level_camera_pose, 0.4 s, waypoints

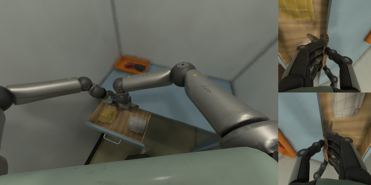R -88 665 395, 1 93 36, -36 34 -87, 1, tips 0 -9 143, 23 8 145, 0 10 146, -23 9 146. L -179 664 424, 27 91 31, 27 -38 89, 1, tips 0 9 144, 23 -7 146, 0 -10 146, -23 -7 146. Base. Head -6 53. Camera 1590, 0 80 60, 100 0 0
R478666349501593536464534413001t500500500i500500500m500500500r500500500 L455666356527591531527462589001t500500500i500500500m500500500r500500500 B500500500 E500500

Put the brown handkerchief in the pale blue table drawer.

R478684350506587549464548420000t500502499i500501500m500497499r500501500 L456683358531585544523449583000t500498500m500503499
